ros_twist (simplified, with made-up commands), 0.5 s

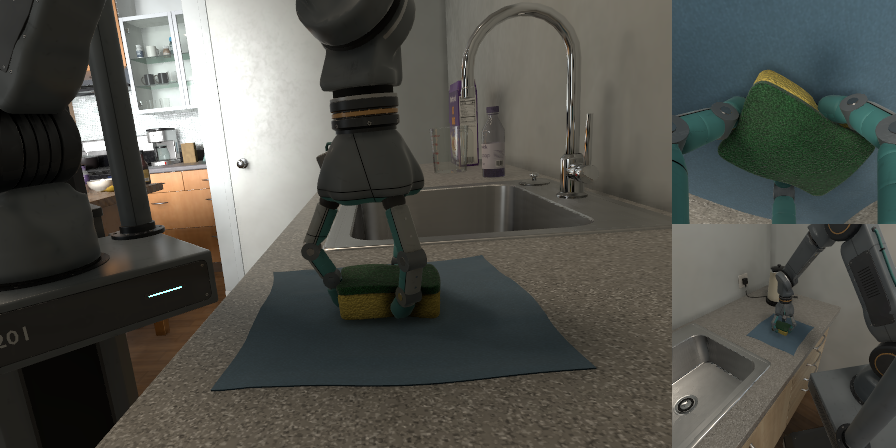R 484 225 930, 0 0 -100, 70 71 0, 56, tips 0 -35 147, 32 18 147, -31 18 147. Camera 772 -52 1083, -76 61 -21, 64 76 -9

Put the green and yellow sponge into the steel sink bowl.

twist: {linear: {x: -0.001, y: 0.000, z: 0.026}, angular: {x: 0.00, y: 0.00, z: 0.00}}
gripper: {position: 0.043}
thumb: {thumb_x: 0.000, thumb_y: -0.002, thumb_z: 0.000}
index: {index_x: 0.002, index_y: 0.002, index_z: 0.000}
middle: {middle_x: -0.005, middle_y: 0.001, middle_z: 0.000}
